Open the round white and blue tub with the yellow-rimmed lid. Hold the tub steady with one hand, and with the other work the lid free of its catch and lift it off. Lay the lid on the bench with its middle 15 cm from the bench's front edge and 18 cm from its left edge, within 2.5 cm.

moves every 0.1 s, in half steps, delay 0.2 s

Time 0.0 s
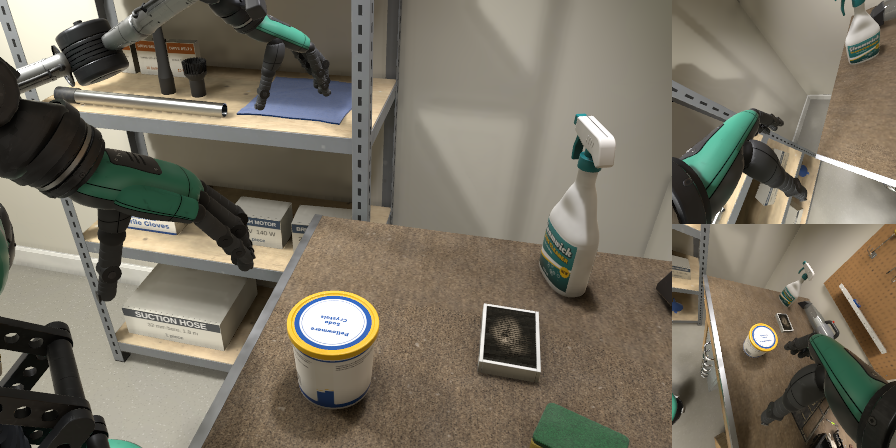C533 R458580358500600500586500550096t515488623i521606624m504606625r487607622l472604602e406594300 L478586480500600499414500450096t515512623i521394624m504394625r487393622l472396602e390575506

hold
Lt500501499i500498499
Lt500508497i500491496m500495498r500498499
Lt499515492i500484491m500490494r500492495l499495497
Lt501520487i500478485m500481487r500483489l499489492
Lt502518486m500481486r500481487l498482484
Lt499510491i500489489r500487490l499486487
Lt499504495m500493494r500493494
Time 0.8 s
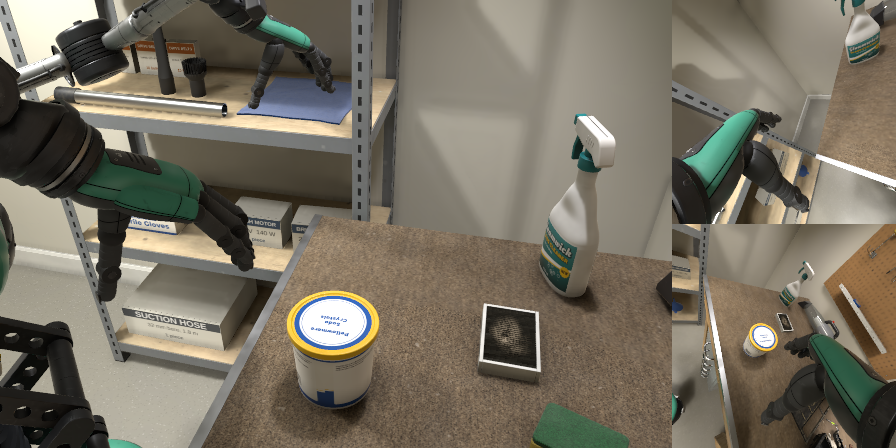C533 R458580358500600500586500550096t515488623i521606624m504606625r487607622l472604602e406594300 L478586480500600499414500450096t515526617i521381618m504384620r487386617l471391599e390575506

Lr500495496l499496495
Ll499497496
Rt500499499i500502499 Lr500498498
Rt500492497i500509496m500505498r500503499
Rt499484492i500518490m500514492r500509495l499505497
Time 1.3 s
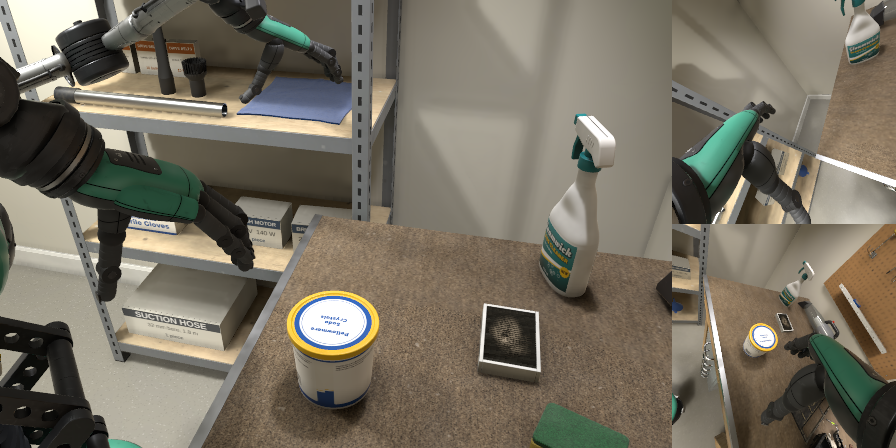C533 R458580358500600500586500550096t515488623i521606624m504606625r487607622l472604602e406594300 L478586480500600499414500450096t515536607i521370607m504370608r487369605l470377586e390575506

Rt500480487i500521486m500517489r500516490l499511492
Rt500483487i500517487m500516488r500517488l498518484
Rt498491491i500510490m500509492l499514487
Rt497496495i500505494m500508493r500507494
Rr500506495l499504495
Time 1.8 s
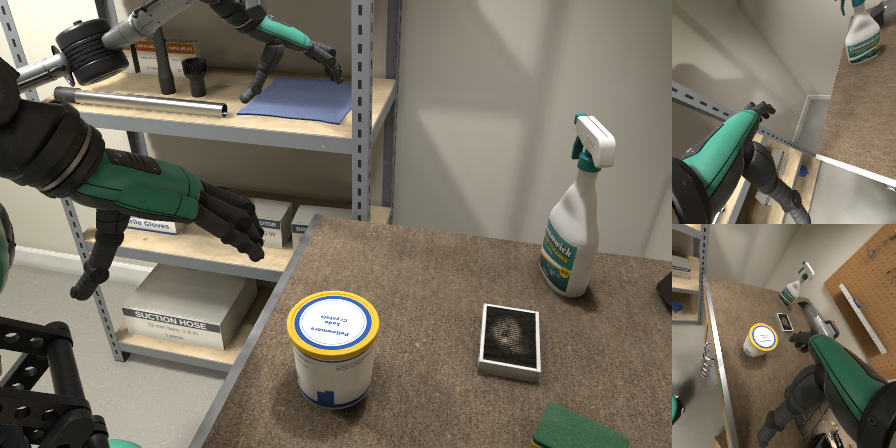C533 R458580358500600500586500550096t515466610i521626611m504625613r487623611l470618592e406594300 L478586480500600499414500450096t515536606i521370607m504370608r487369604l470377585e390575506

Rt500499499l499503496
R505504504500498500500t503499499r500503497 L499506489496498497500
R513512511500496500500 L496518472491496491500
R521520518500494500500 L496532452482494485500
R528526526500492500500 L495542437476494481500
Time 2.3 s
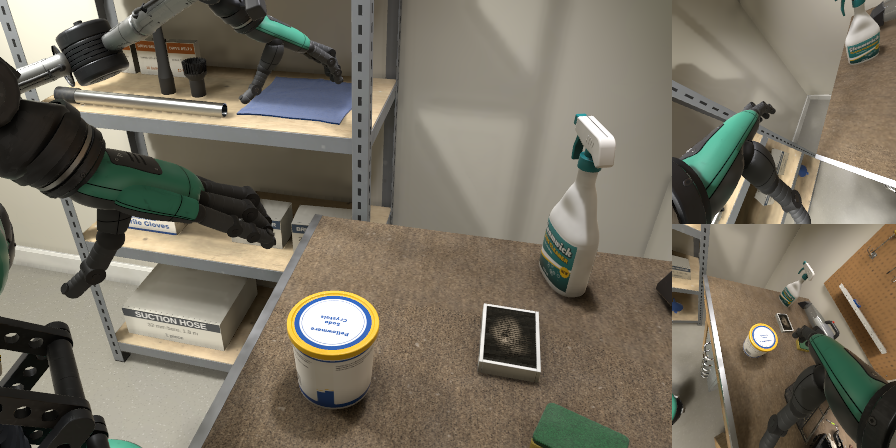C533 R458580359500600500586500551096t514464607i521629607m504631608r487631605l470623586e406594300 L478587478502600498414500449096t515536606i521370607m504370608r487369604l470377585e390577506

R533530530500490500500e523510508 L494548428472492479500e500532509
R535532531500490500500e525510509 L493550424471492477500e496556509
R534532529500490500500e517506506 L492550422471492477500
R534534529500490500500e515502506 L492552422470492478500
R534530529500490500500 L494550423471492477500
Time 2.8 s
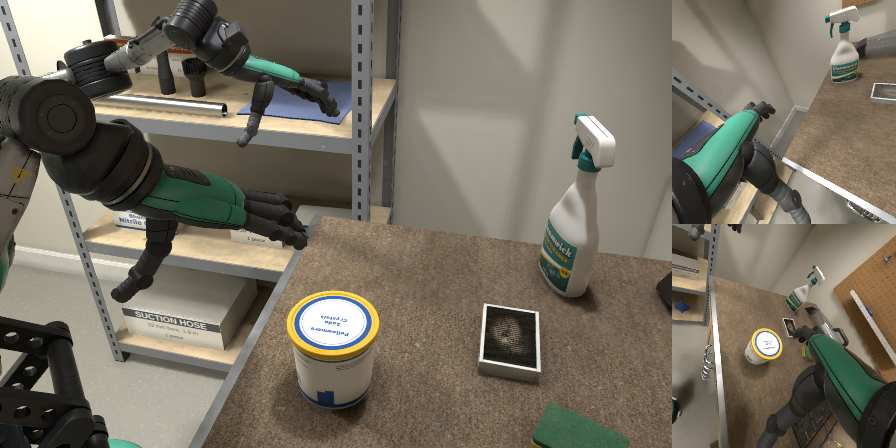C533 R465587365500600500582500557096t515464606i521629607m504631608r487631604l470623586e410595302 L478597462519596479418504443096t515536606i521370607m504370608r487369604l470377585e389587509

R534530529500490500500 L494552423471492477500
R534532529499490498500 L492552422471492477500
R534532529499492498500 L492552422471492477500
R534532529500492500500 L493552421471492477500e497558474
R533532530502490499500 L493552421471490477500e496556468
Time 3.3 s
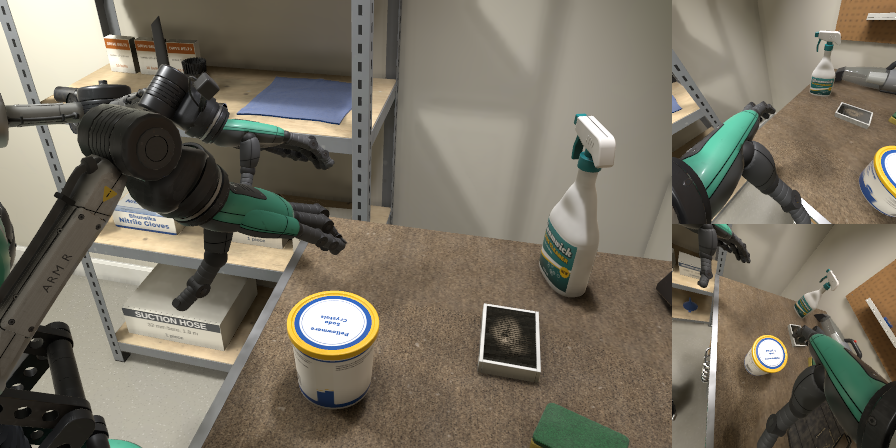C533 R475596373499600499576501565096t515464606i521629607m504631608r487631604l470623586e414594303 L477611441541581458424506436096t515536606i521370607m504370608r487369604l470377585e388605507

R533532530502490499500 L494552423471490477500
R534532529500490500500 L493554421471492477500
R535532531500490500500e528496514 L493554421471492477500e494540473
R535532531500490500500 L493552421471492477500e490558444
R531526527501492497500 L495546429475492479500e490558440
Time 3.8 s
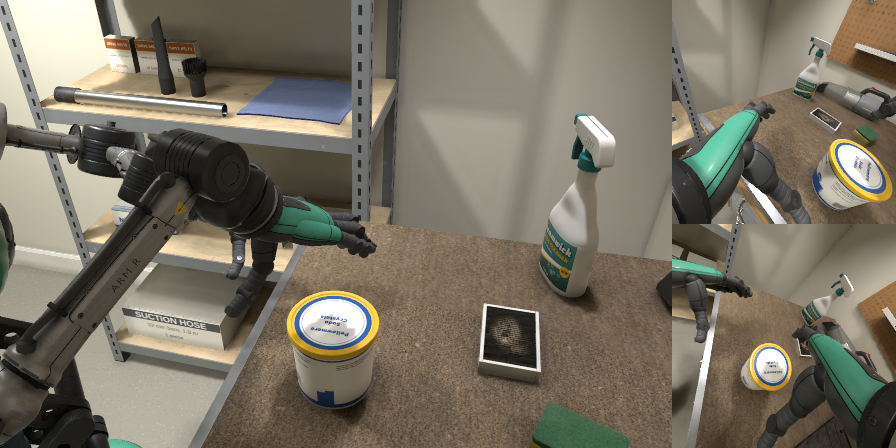C533 R485605382498600499569502572096t515464606i521629607m504631608r487631604l470623586e421590307 L476625417562555444431503428096t515536606i521370607m504370608r487369604l470377585e387622496

R523524521500492500500 L495540441478492485500e497532454
R514514513 L498526462487494489500e504506475
R507504505 L499510485494498494500e503500489
R501500502 L499502498
hold
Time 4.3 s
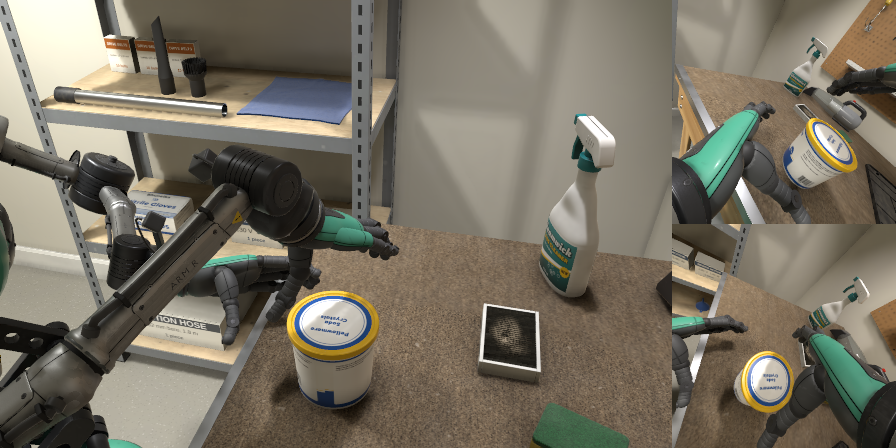C533 R491611388498600498564503576096t515464606i521629607m504631608r487631604l470623586e425588309 L476634402572535440436500423096t515536606i521370607m504370608r487369604l470377585e387630486

hold
hold
R499524498t500503503i500497503m500496503r500496503l501498502 L528506480t500497503i500504503m500503503r500503503l501504504
R497548499t500503502i500499501m500499501r500495504 L557514459t500496505i500506505m500505505r500505504l502505506
R498560496t500510507i500495504m500496502 L569516446t500496505r500505504l502505506e527482428
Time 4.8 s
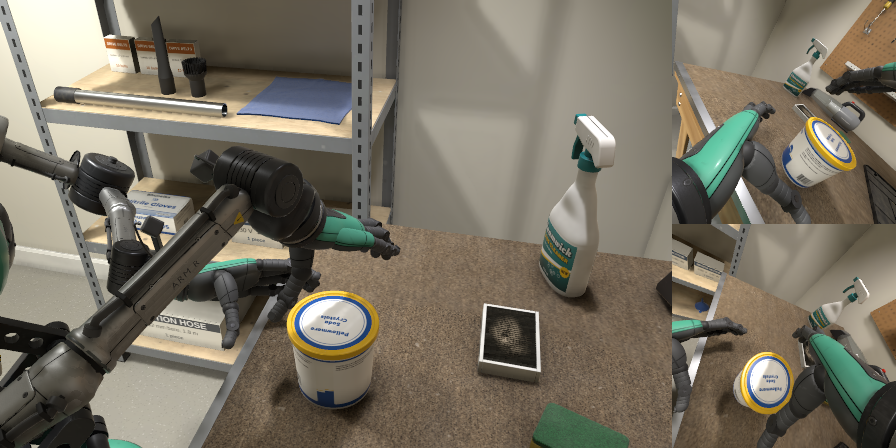C533 R491611388498600499565502576096t515464606i521629607m504631608r487631604l470623586e425588309 L476635402572534440436500423096t515536606i521370607m504370608r487369604l470377585e387630485

R499556498t500502503i500498502m500498502 L564512446t500496503i500505504m500506504r500505504l501505505e526476426
R500546500t500506504i500495503m500497501 L552506458t500496502i500505504m500506504r500504504l500505505e520478437
R498532501t500497498i500500501m500499501l499503497 L536502471t500497502i500505504m500506504r500504504l500505505
R498516501t500502501i500497501m500499500 L519500485t500497502i500505504m500505504r500505504l500505504
Rt500497499i500501499m500500501 Lt500498502i500505504m500505504r500506504l500505504
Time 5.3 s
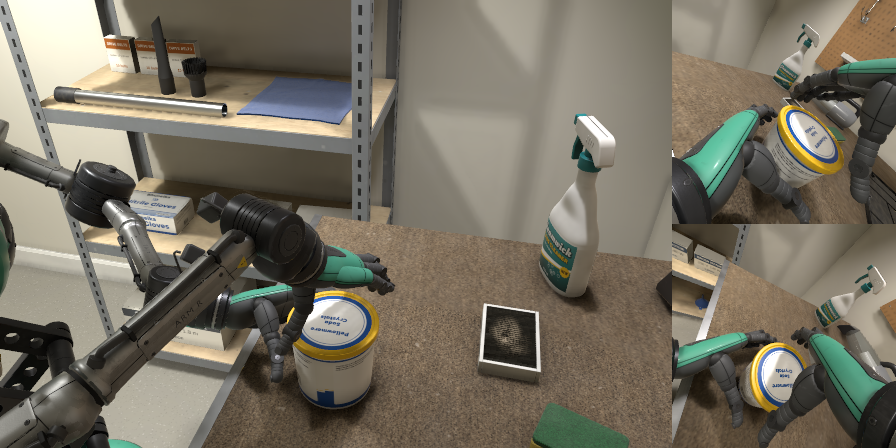C533 R491624388498600499565502576096t515470612i521625611m504627611r487626608l471619590e423591308 L492638390572534439435500424096t515530612i521378613m504377614r487376610l472385595e393626469

Ri500501499 Lt500497502i500505504m500505504r500506504l500506504
Lt500496503i500506504m500505504r500505503l500507505
Lt500495503i500507504m500505503r500505503
Lt500495503i500508504m500506503r500505503
Lt500495503i500502501m500506503r500504503l500504502
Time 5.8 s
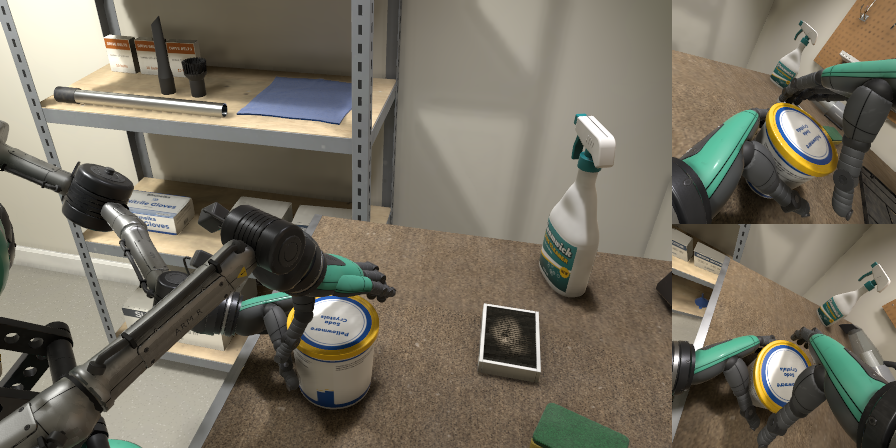C533 R491627388498600499565502576096t515468611i521625611m504626612r487626608l470622587e422591307 L494638388572534440436500424096t515525616i521385620m504385621r488384616l472395602e393625465

Rt500505503i500496503m500496503r500497503l501496505 Lt500495503m500505503r500504503l500504502
Rt500506504i500495504m500495504r500496504 Lt500494503m500505502r500505503l500505502
Rr500496504l501495505 Lt500493503m500505501r500506502l500505502
Ri500496504m500495504r500495504l501496504 Lt500494503m500506500r500506501l500502501
Ri500495503m500495503r500494504l501496503 Lt500498501r500505500l500499500
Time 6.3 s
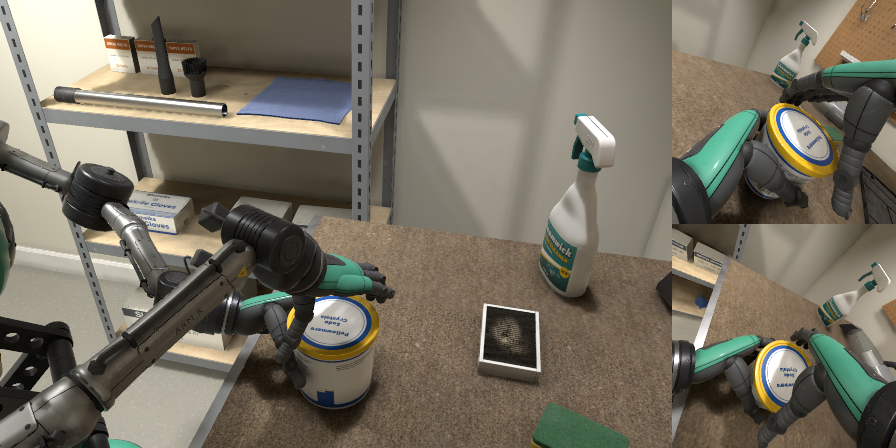C533 R491627388498600499565502576096t515471613i521622613m504623614r487624610l471619591e422591307 L494638389572534440436500423096t515518620i521388621m504393625r488391621l473404607e393625465

Ri500495504m500495504r500494504l500496504 Lt501500500m500505500r500505500
Rt500502501i500493504m500495503r500495504l500495504 Lt501487504i500507503m500502501r500502500l499494497
Rt500503502i500499501m500496503r500495503l500496504 Lt501472506i500514505m500506501r500503501
Rt500504502i500501499m500495503r500494503l500495503 Lt501459504i500521505m500510501r500505501
Rt500504503m501500500r500494503l500496503 Lt501460504m500511501
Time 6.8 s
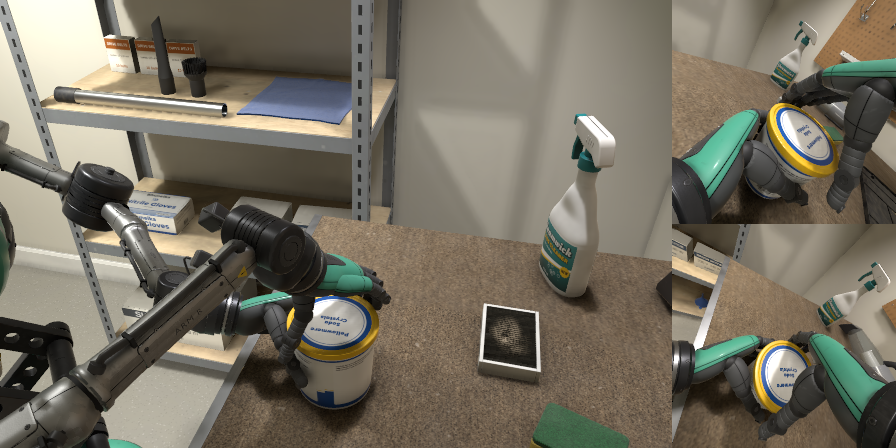C533 R491626388498600499565502576096t515475616i521616619m504615620r487616617l472612597e422591307 L494638389572534440436500424096t515515622i521390622m504397625r488398621l473403606e393625465

Rt500504502i500501499m500500499r500499500l500494504 Lt501463503m500512500r500506501
Rt500504502m500501499l500495503 Li500516504m500513500r500507501
Rt500503502
Rt500505503
Rr501500500
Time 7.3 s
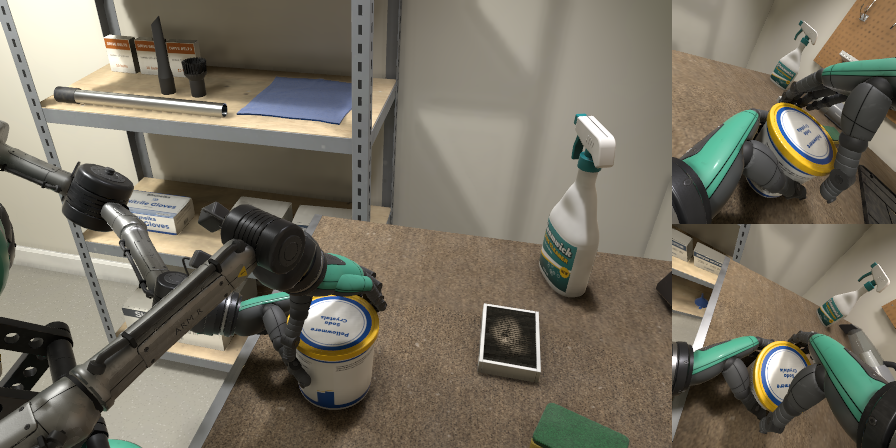C533 R491626388498600499565502576096t515481619i521617617m504616620r487613618l472603603e422591307 L494638388572534439435500424096t515510623i521393623m504397625r487397622l472401605e393625465

Rt500506503r500501500
Rl500503498
Rt500507502i500497501m500497500r500499500l500506496
R500500500t500514503i500494502m500495501r500497501
Rt500519504i500491504m500493502r500496501
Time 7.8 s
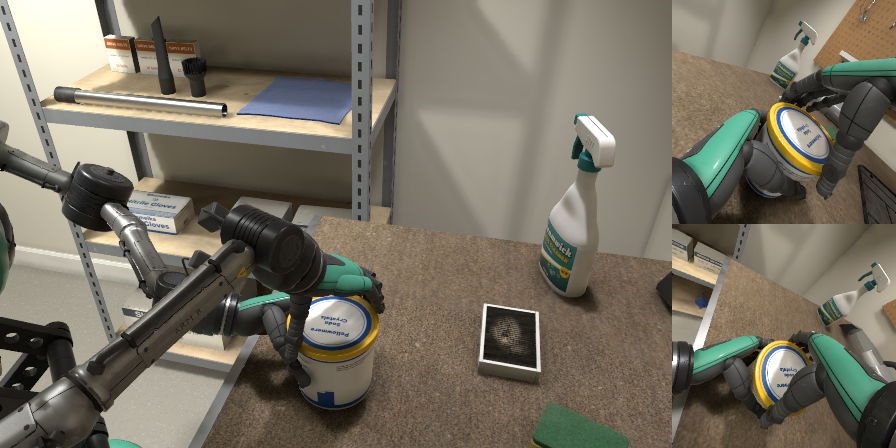C533 R491626388498600499565502576096t515484622i521618617m504616620r487615617l472602603e422591307 L494638388572534439435500424096t515510623i521393622m504397625r487397621l472401605e393625465

hold
R496498497501500497500t500515503m500493502
R494496494r501497501
R494494494502500499500t500513503
R495490496504500498500i499492503m501492502
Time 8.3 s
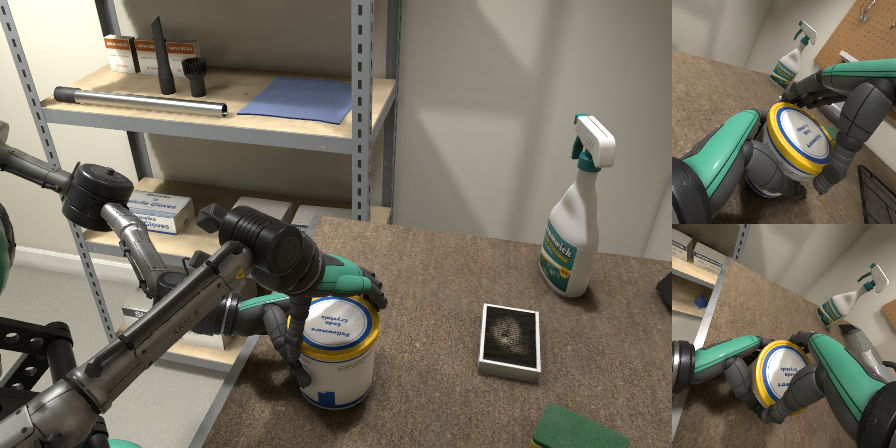C533 R491626387499600499565501576096t515490623i521616618m503616620r487614617l472608600e422591307 L494638388572534439435501424096t515510623i521393622m504396625r487397621l472401605e393625465

R496488497504500495500
R496484497506500494500
R497486499504500495500
R501486502503500496500 Lt500466503i500516504m500514501r501509502
R502488504503500496500
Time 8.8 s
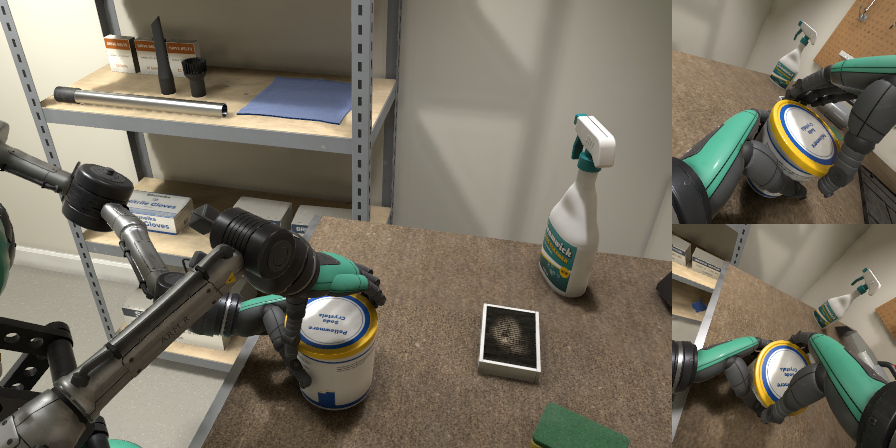C533 R490624387502600503565497576096t516489623i521615618m504615621r487614617l472608600e419593306 L494638388572534440435501424096t515510623i521393622m504396625r487397621l472401605e393625465

R503484505
R503476505500500500500t498514503i499494502
R502470504497500504500 Lr500508501
R502466504496500505500
R501470502
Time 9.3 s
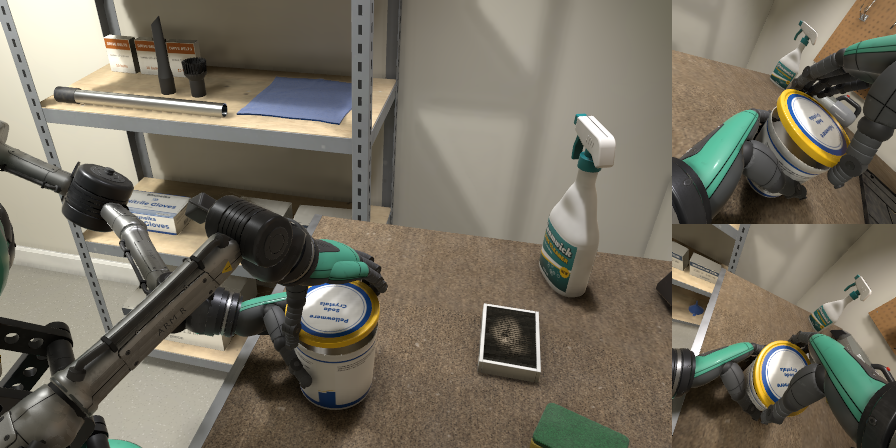C533 R491620388503600504565495576096t515489623i521615618m504615621r487614617l472608600e420593306 L494638388572534440436501424096t515510623i521393622m504396625r488397622l472400605e393625465

R501482502498500501500
R500494500
hold
Rr502496501 Lt499467503r501509502
R500498509 Lt499480503i500509503m500509501r500505501l500499500
R507500530497500499500 Lt500497501i500502501m500501500r500501500
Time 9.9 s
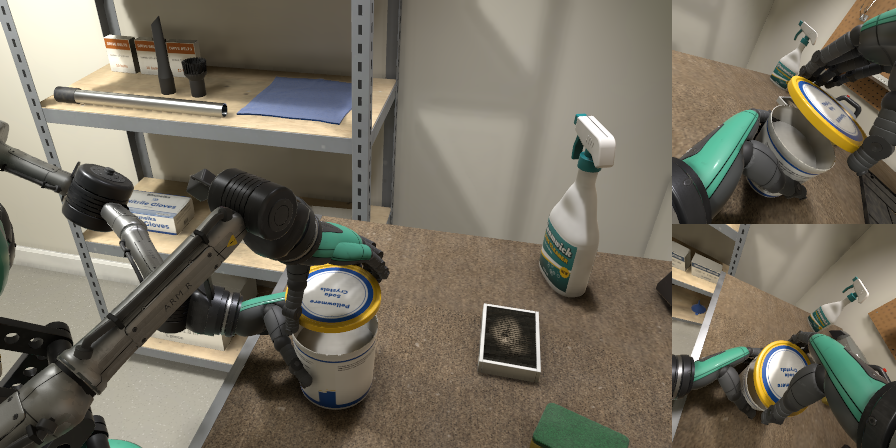C533 R491615388501600502565498576096t515489623i521615618m504615621r487614617l472608600e423590308 L494638388572534440436501424096t515510623i521393622m504396625r487397622l472400605e393625465

R515500556495500496500 L494498506t500501500i500499500m500499500r500499500
R523500583493500492500 L482498517t500501500i500500499m500499500r500499500l500499499
R526498602493500492500 L465494528t500501500i500499499m500498500r500498500l500498499
R527498611493500492500 L445490542i500498498m500498499r500497500e484516562
R527504611492498490500 L430482543t500506498i500491495m500493497r500491497l500492495e481514570
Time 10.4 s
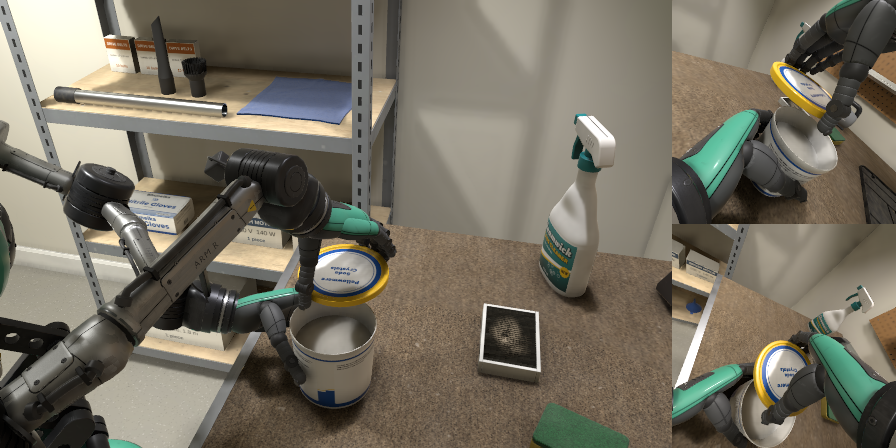C533 R495615401504600498565499576096t515488623i521615618m504615621r488614617l472608600e430584313 L492638390572534440436500423096t515513623i520391622m504395625r487396621l472400604e393626467

R528514608492498490500 L418470538t500512494i500485490m500488493r500487493l500488491e479514566
R526528602492500490500e547450590 L412458528t501515491i500483488m500488492r500485490l499484487e480512555
R522548590492500490500e538456589 L419452515t500516488m500484488r500486489l497483485e486504537
R520568574495500491500e528468580 L429454505t500512490i500493495m500489492e494500522
R514590550499500494500 L444462499t498507492m500490492r500491493e497500511
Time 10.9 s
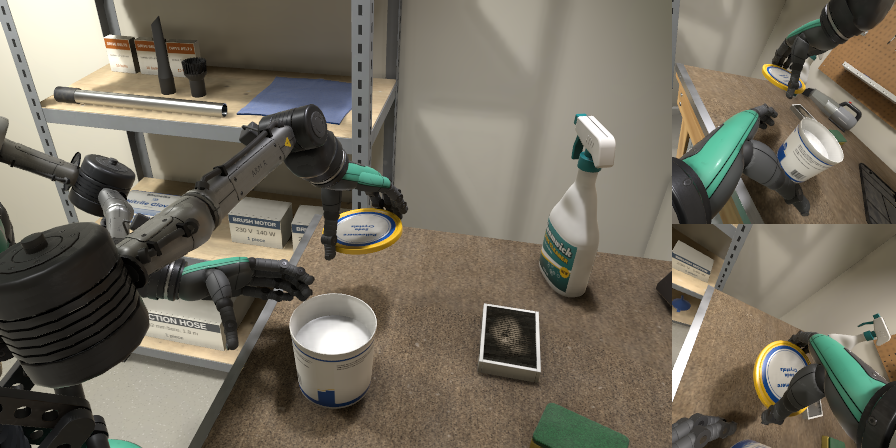C533 R503619429511599490564501577096t515488623i521615618m504615621r488614617l472608600e446569335 L472630400572534440436500423096t515527616i521375610m504382618r487381614l472386595e388630483

R509596529500500496500t500514503i498495502m500494501r501496502 L462472498t500504496r500494495l499496495e498500505
R502592512e515514531 L483486498t500501498
R501578502e508504523 L495496498
R500556500
R500538500r501495502
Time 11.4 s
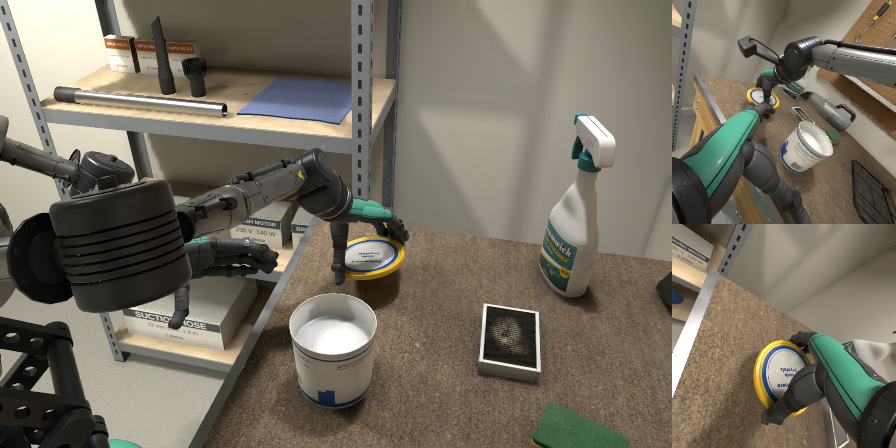C533 R505644438515598487564500576096t515489623i521615618m504615621r487613618l472608600e452567352 L462623400572534440436500423096t515536607i521370607m504370608r487369604l470376585e386630487

R499524498
R499514498
hold
hold
R499506498
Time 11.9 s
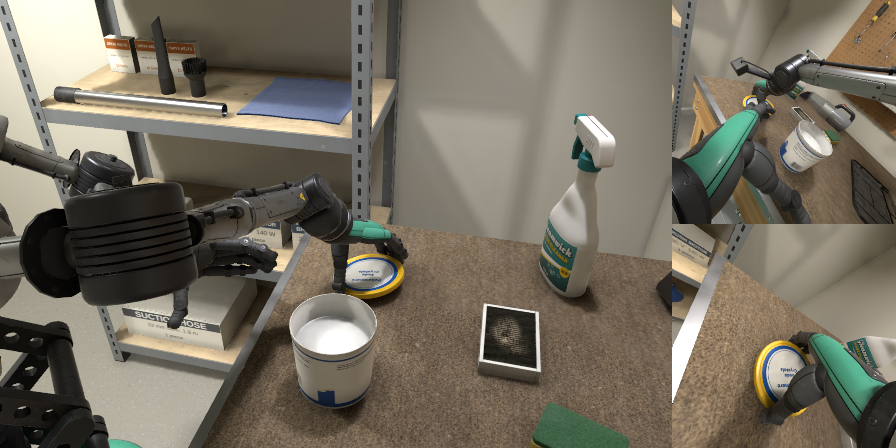C533 R505649439515598488564500576096t515488622i521615618m504615621r487613618l472608600e453569354 L461623400572534440436501423096t515536606i521370607m504370608r487369604l470376585e386630487

hold
Rt500509502i500497501m500496501r501497501
Rt500501500i500499500m500499500r500499500
Rt500499499i500501499m500501499r500501499l500501499
Rt500498500i500502499m500502499r500502499l500502499
Rt501498499i500503498m500503498r500503498l500503498
Rt501498499i500503498m500503498r500503498l500503498
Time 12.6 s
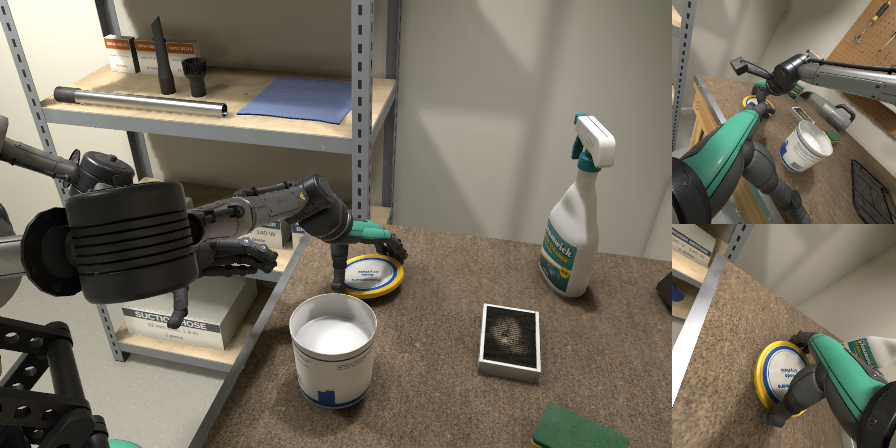C533 R505649439514598487565500576096t514487621i521615617m504615620r487614618l472608599e453569354 L461623400572534440436500423096t515536606i521370607m504370608r487369604l470376585e386630487

Rt501492495i500508494m500507495r500508494l500506495
Rt502486491i500507495m500505496
Rt502483488i500504497
Rt499490493i500500501l499505496
R500492500t500497498i500498502r501501499
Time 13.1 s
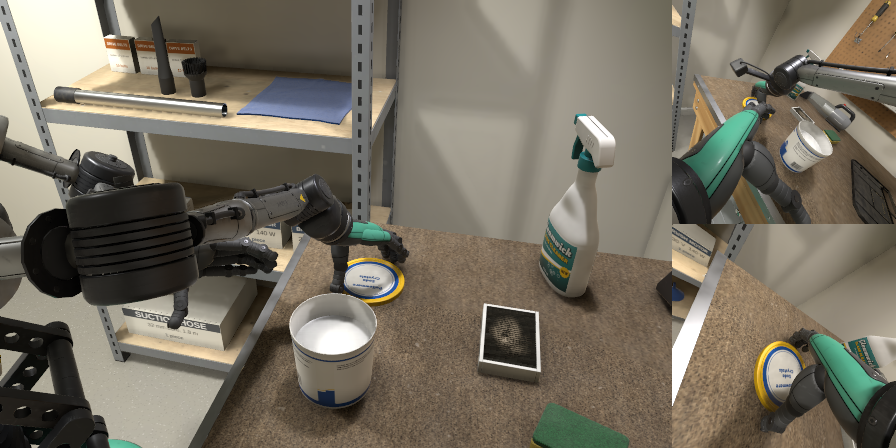C533 R505650438515598488565500576096t515479618i521623612m504622616r487621612l472615595e453569354 L461623400572534440436500424096t515536606i521370607m504370608r487369604l470376585e386630487

R500474500
R500452500i500499501
R498426501t500501501
R495408498
R487402493
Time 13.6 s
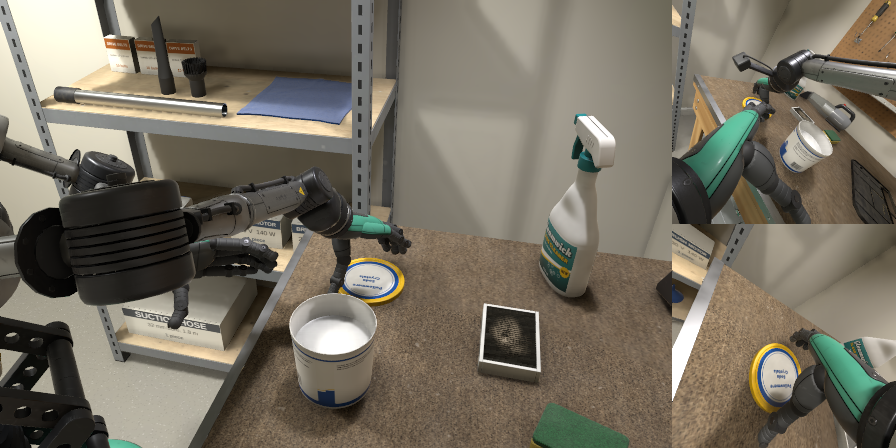C533 R505645438515598488564500576096t515470612i521622613m504623615r488623611l471618592e452567352 L461623400572534440436500424096t515536606i521370607m504370608r487369604l470376585e386630487

R480406488e480474472
R472408483e480482468
R469416481
R471430484
R478450489
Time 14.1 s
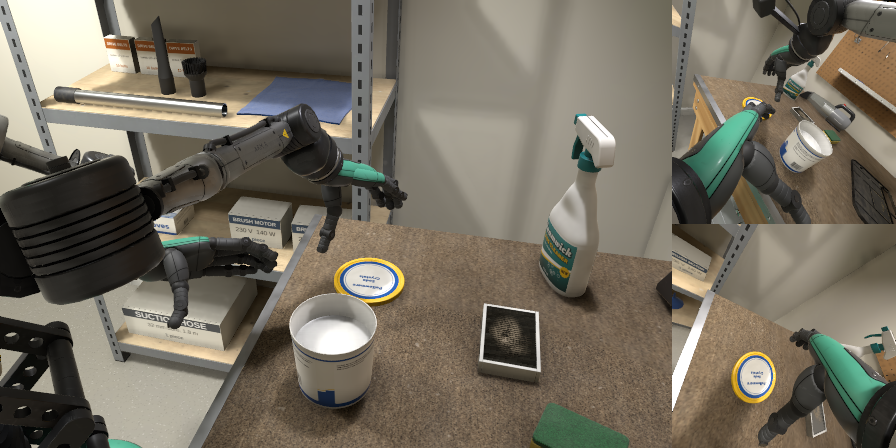C533 R501621436515598488564499577096t515471613i521622614m504623615r488623610l471618591e447560345 L461623400572534440436500424096t515536606i521370607m504370608r487369604l470376585e386630487

R488476495
hold
hold
hold
hold
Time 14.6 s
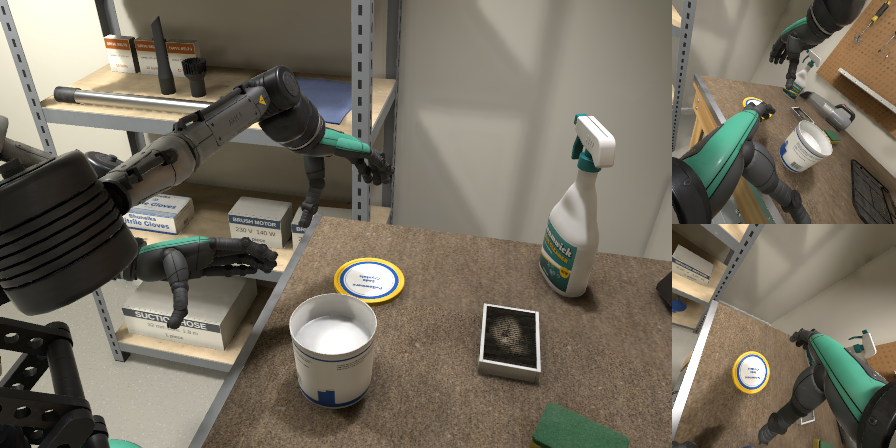C533 R496610434515598488564499577096t515471613i521622614m504623615r488623610l471618591e444557341 L461623400572534440436500424096t515536606i521370607m504370608r487369604l470376585e386630487

hold
hold
hold
hold
hold
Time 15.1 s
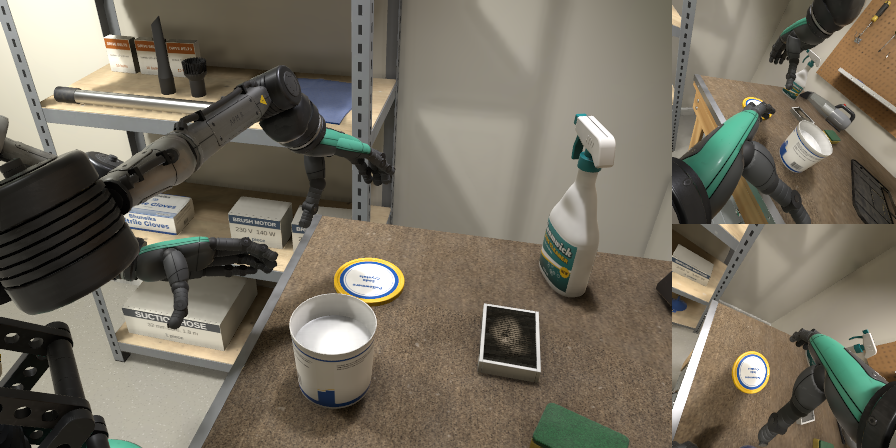C533 R497610434515598488564500577096t515471613i521622614m504623615r488623610l471618591e444557341 L461623400572534440436500424096t515536606i521370607m504370608r487369604l470376585e387630487

hold
hold
hold
hold
hold
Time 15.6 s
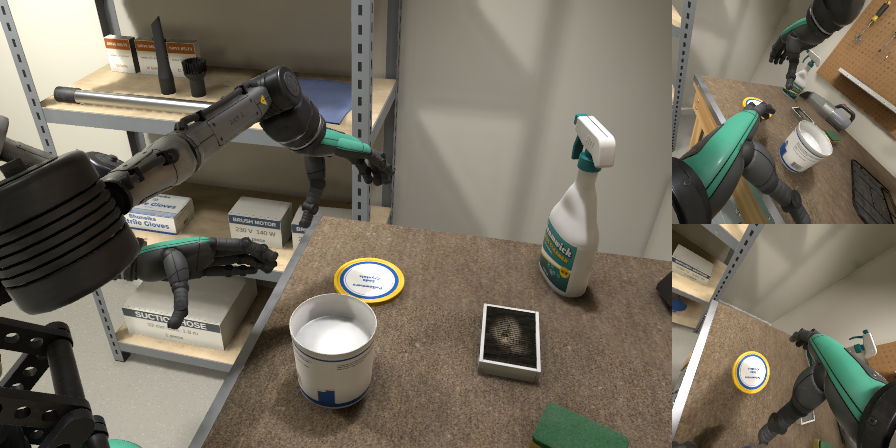C533 R497610434515598488564500577096t515471613i521622614m504623615r488623610l471618591e444557341 L461623400572534440436500424096t515536606i521370607m504370608r487369604l470376585e387630487

done
